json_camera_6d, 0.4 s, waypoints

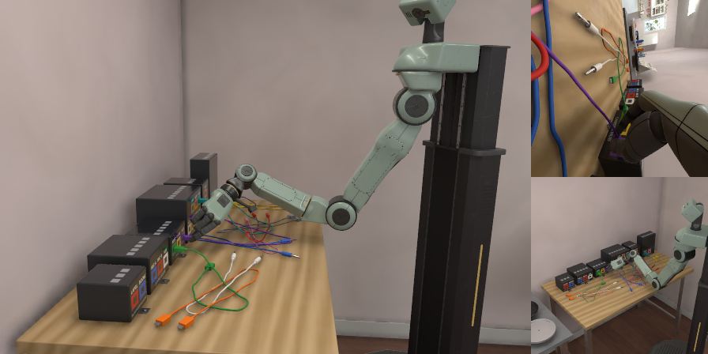R -223 186 1431, -72 69 10, -1 13 -99, 3, tips 19 41 149, 21 73 150, 8 54 75, -14 52 68. Base. Camera 525, 1 -98 -20
{"arm": {"position": [-0.223, 0.186, 1.431], "rotation": [0.692, 0.717, 0.084, -0.015, 0.130, -0.991], "gripper": 0.003, "thumb": [0.019, 0.041, 0.149], "index": [0.021, 0.073, 0.150], "middle": [0.008, 0.054, 0.075], "ring": [-0.014, 0.052, 0.068]}, "base": [0.000, 0.000, 0.000]}

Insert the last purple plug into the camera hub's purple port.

{"arm": {"position": [-0.231, 0.186, 1.430], "rotation": [0.687, 0.722, 0.081, -0.025, 0.134, -0.991], "gripper": 0.000, "thumb": [0.025, 0.085, 0.127], "index": [0.030, 0.030, 0.126], "middle": [0.008, 0.055, 0.076], "ring": [-0.014, 0.052, 0.068]}, "base": [0.000, 0.000, 0.000]}
